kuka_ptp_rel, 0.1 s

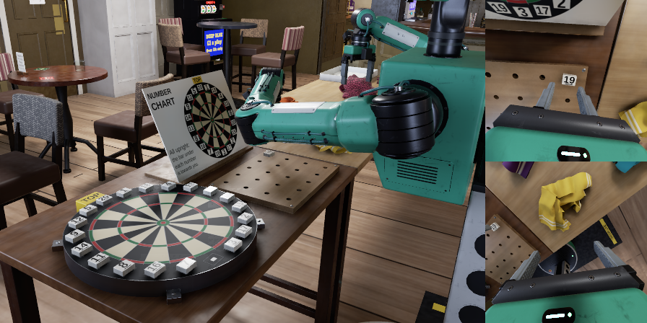R joints 103 91 -78 122 -76 111 -118, 392 -479 251, -1 0 -100, -48 -88 0, 110. L joints 77 -14 -75 60 69 -99 63, 596 -208 64, 0 1 -100, -13 -99 -1, 46. Torso joints 573. Base. Camera -64 1085 545, 47 -80 -37, -86 -52 2

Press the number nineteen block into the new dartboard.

L: PTP_REL {A1 -0.35, A2 -0.19, A3 -0.22, A4 -0.47, A5 -0.28, A6 0.42, A7 -0.23}
